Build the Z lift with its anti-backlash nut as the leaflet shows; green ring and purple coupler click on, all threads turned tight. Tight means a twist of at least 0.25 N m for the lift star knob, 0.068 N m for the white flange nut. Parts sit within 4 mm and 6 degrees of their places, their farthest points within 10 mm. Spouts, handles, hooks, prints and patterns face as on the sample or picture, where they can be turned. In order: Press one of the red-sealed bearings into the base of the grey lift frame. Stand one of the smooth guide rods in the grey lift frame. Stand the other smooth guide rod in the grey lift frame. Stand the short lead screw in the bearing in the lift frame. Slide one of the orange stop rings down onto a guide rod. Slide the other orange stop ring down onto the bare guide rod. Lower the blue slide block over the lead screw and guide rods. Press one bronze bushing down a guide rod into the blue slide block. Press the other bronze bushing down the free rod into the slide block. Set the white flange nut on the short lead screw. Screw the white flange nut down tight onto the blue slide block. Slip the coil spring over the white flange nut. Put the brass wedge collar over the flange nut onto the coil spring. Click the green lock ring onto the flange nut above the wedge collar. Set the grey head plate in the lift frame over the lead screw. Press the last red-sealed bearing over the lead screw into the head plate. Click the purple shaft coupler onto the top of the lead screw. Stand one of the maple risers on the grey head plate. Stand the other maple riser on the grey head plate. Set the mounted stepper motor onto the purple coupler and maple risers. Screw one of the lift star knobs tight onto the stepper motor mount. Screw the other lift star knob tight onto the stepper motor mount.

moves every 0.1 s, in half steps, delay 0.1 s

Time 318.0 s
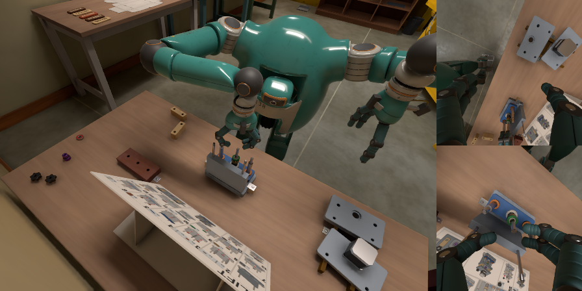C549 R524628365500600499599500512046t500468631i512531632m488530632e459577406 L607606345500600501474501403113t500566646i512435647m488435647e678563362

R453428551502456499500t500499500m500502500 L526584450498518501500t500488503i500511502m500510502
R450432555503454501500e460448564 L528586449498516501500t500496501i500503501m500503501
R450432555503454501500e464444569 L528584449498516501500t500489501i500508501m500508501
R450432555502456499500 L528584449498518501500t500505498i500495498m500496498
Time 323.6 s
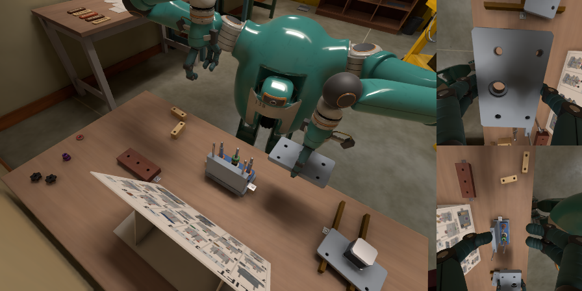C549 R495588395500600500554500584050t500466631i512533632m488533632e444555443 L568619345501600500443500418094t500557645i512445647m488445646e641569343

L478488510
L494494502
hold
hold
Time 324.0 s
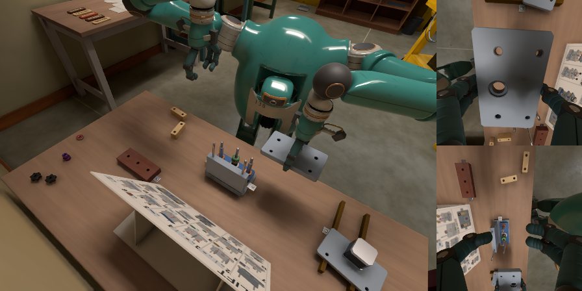C549 R496588395500600500554500584050t500466631i512533632m488533632e444555443 L565617346500600500443500418094t500557645i512445647m488445646e638568343

hold
B500497500
B500491500
B501484500
B501478500
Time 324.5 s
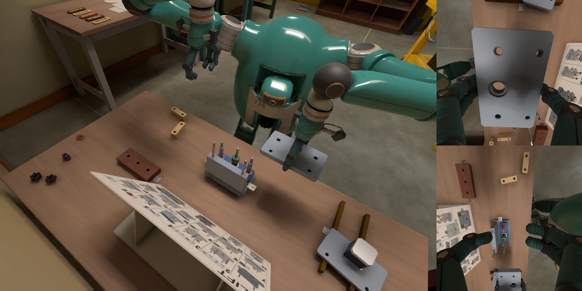C549 R494588395500600500554500584050t500466631i512533632m488533632e441555444 L564617347500600500443500418094t500557645i512445647m488445646e635568344

B501473500
B501470501
B502468501
B502466500
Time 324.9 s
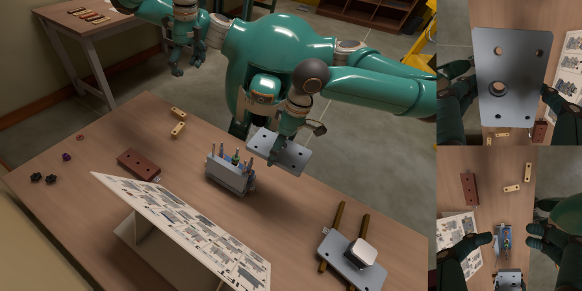C549 R482588399500600500554500584050t500466631i512533632m488533632e428555448 L551617351500600500443500418094t500557645i512445647m488445646e623568348

B501466500
B501468500
B501470500
B501474500
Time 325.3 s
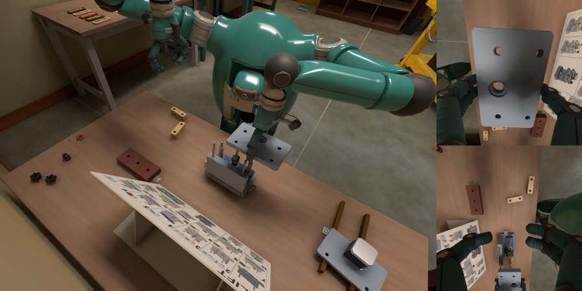C549 R467588404500600500554500584050t500466631i512533632m488533632e415555452 L537617355500600500443500418094t500557645i512445647m488445646e609568352

B501479501
B501485501
B501491500
hold
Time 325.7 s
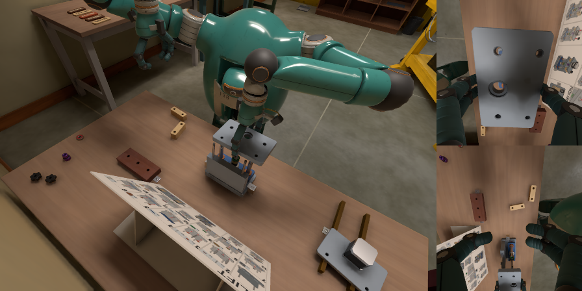C549 R459589406500600500554500584050t500466631i512533632m488533632e408555454 L529617358501600500443500418094t500557645i512445647m488445646e603568354

hold
hold
hold
hold
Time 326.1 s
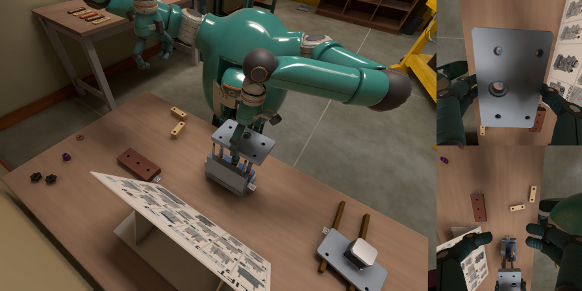C549 R459588406500600500554500584050t500466631i512533632m488533632e408555454 L529617358500600500443500418094t500557645i512445647m488445646e602568354

L488496507
L477496513
L477506513
L482516509
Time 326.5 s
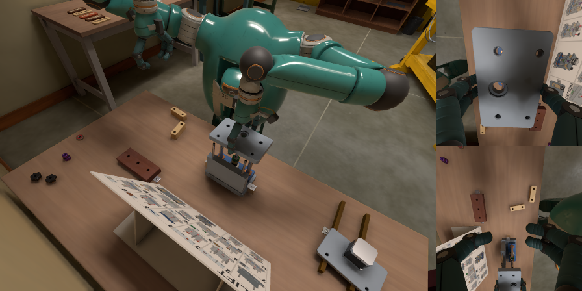C549 R459588406500600500554500584050t500466631i512533632m488533632e408555454 L526617359500600500443500418094t500557645i512445647m488445646e599568354

L491512503
hold
hold
L501508502499500503500
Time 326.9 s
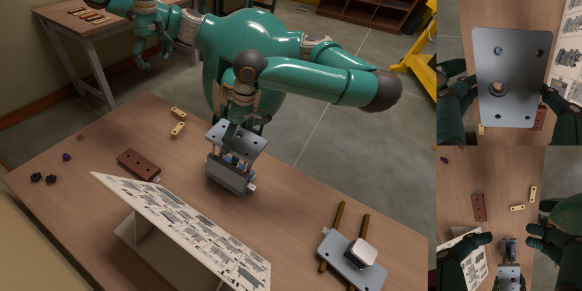C549 R459588406500600500554500584050t500466631i512533632m488533632e408555454 L524619360500600500443500418094t500557645i512445647m488445646e597569354

L503518501
hold
L500502500
hold
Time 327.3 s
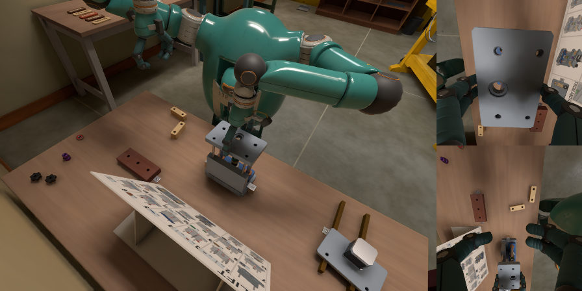C549 R459588406500600500554500584050t500466631i512533632m488533632e408555454 L524622360499600499443499418094t500557645i512445647m488445646e598570354

hold
L500500500
L500504500
L500506500
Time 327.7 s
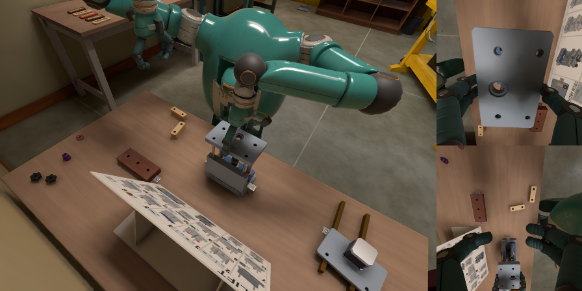C549 R459588406500600500554500584050t500466631i512533632m488533632e408555454 L524622360499600499443499418094t500557645i512445647m488445646e598570353

L500508500
L500508500
L500508500
L500508500
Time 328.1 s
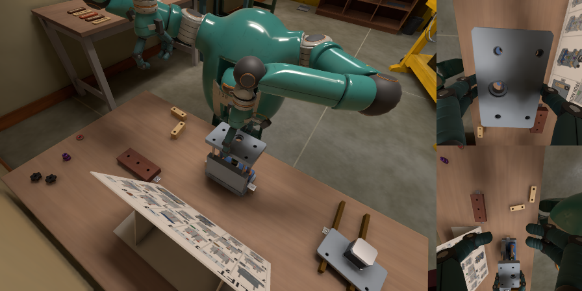C549 R459588406500600500554500584050t500466631i512533632m488533632e408555454 L524623360499600499444499417094t500557645i512445647m488445646e598571353

L500496500
hold
hold
hold
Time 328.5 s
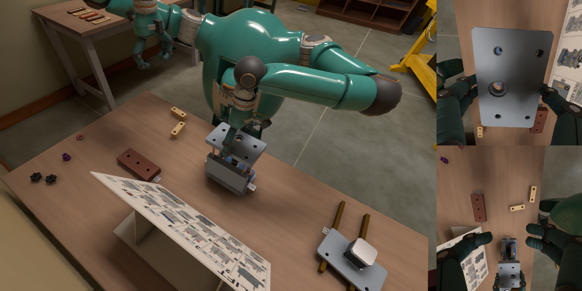C549 R459588406500600500554500584050t500466631i512533632m488533632e408555454 L524623360499600499443499418094t500557645i512445647m488445646e598571353

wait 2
L500502500
L500506500
L500508500
hold
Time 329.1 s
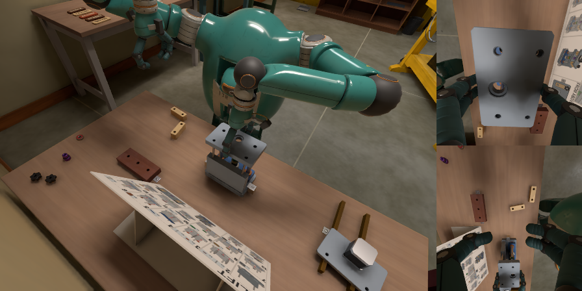C549 R459588406500600500554500584050t500466631i512533632m488533632e408555454 L525624360499600499443499418094t500557645i512445647m488445646e598571353

hold
hold
L500514500
L499530498
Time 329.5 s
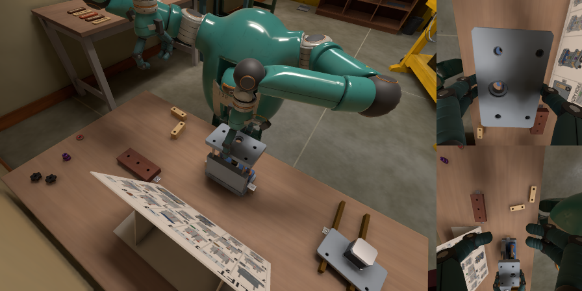C549 R459588406500600500554500584050t500466631i512533632m488533632e408555454 L524625360499600499444499417094t500557645i512445647m488445646e598572353

L499538498500502500500
L500534500
L500518500
hold
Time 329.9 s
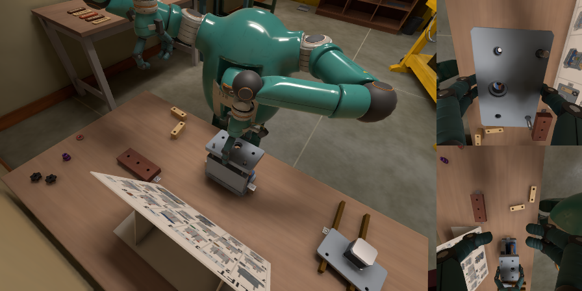C549 R459588406500600500554500584050t500466631i512533632m488533632e408555454 L525632360499600499443499418094t500556645i512445647m488445646e599576353

L499500498
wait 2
L500502500
L500506500
L499510498
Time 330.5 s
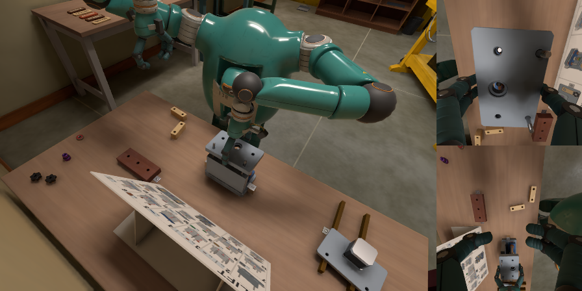C549 R459588406500600500554500584050t500466631i512533632m488533632e408555454 L525633360499600499443499418094t500556645i512445647m488445646e599577353

L497510499
L500510500
L500510500
hold
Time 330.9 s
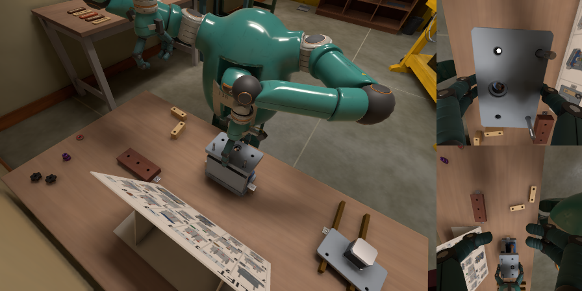C549 R459588406500600500554500584050t500466631i512533632m488533632e408555454 L525635360499600499443499418094t500556645i512445647m488445646e599577353

hold
L500508500
L500512500
L500512500
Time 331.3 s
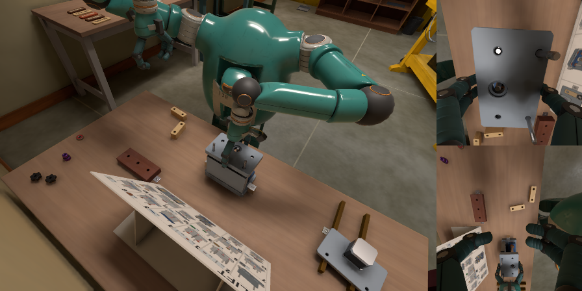C549 R459588406500600500554500584050t500466631i512533632m488533632e408555454 L524637360499600499443499418094t500556645i512445647m488445646e599578352

L500514500
L500518500
L500520500
L503520501
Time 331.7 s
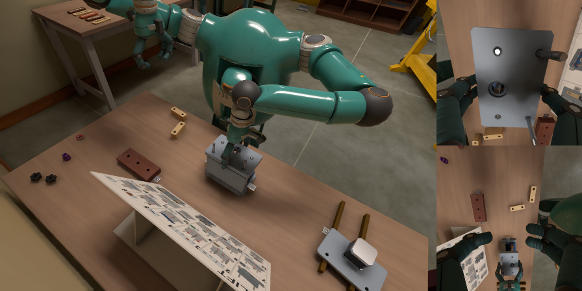C549 R459589406500600500554500584050t500466631i512533632m488533632e408555454 L524639360499600499443499418094t500556645i512445646m488445646e599580352

L504520501
L504520501
L506522500
hold
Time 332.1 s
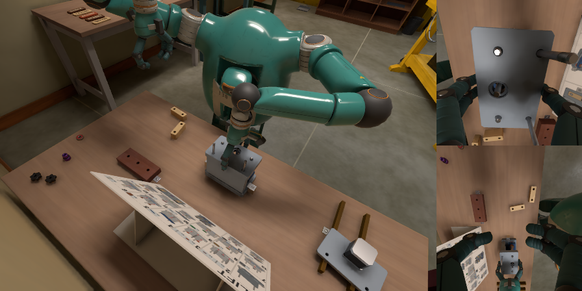C549 R459588406500600500554500584050t500466631i512533632m488533632e408555454 L525640360499600499443499418094t500557645i512446646m488446646e599580352

hold
hold
hold
L502512499
L500504500t500472499i500521500m500522500
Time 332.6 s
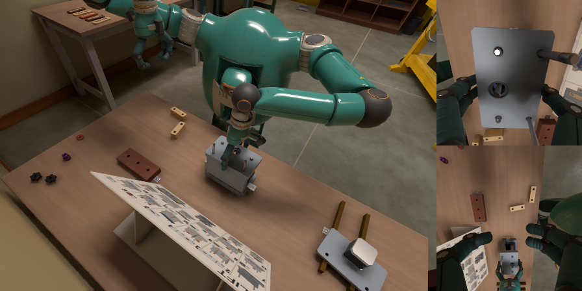C549 R459589406500600500554500584050t500466631i512533632m488533632e408555454 L525640360499600500443500418094t500557645i512446646m488446646e599580352

L500504500t500490501i500507501m500508501
L500504500t500501500i500499500m500499500
Lt500502500i500498500m500498500
L500504500t500503500i500497500m500497500
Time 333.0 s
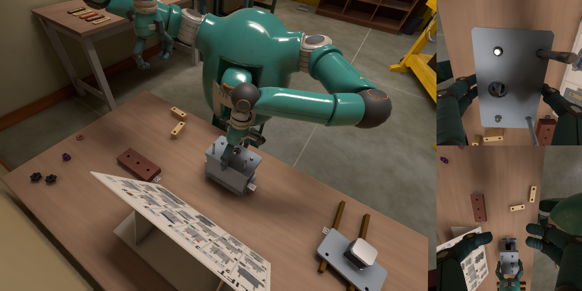C549 R459588406500600500554500584050t500466631i512533632m488533632e408555454 L525640360499600499443499418099t500560645i512443646m488444646e599580352

Lt500504500i500497500m500497500
Lt500506500i500494500m500494500
Lt500503500i500496500
Lm500497500
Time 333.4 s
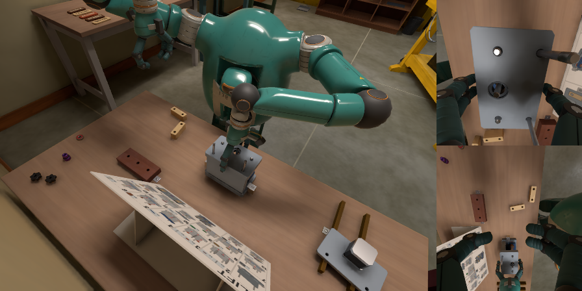C549 R459588406500600500554500584050t500466631i512533632m488533632e408555454 L525640360499600499443499418109t500565645i512438646m488438646e599581352

Lt500499500
hold
hold
Lt500499501
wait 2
R480516499500510500500t500501500 L500476500t500499500m500501500
R459534498500520500500t500505498i500497499m500497499 L502450499500496500500
R439550497500528500500t500503499 L518428502500488500500
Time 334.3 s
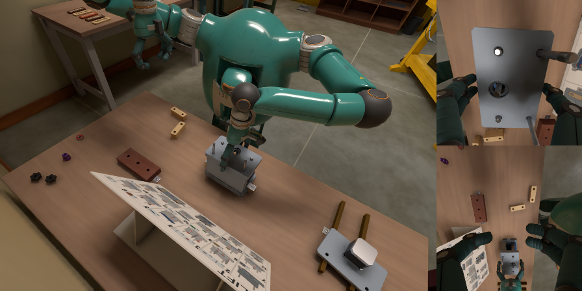C549 R456591406500600500558500581049t500466631i512533632m488533632e406557458 L525637360499600499443499418108t500563646i512438646m488438646e599578353

R426562495500534500500t500503499 L537418508500482500500
R421566495500536500500t500509497i500491497m500491497 L555420512500480500500
R420566495500538500500t500501499i500498499m500498499 L569426513502478499500
R420566495500538500500t500499500 L572428512502476499500
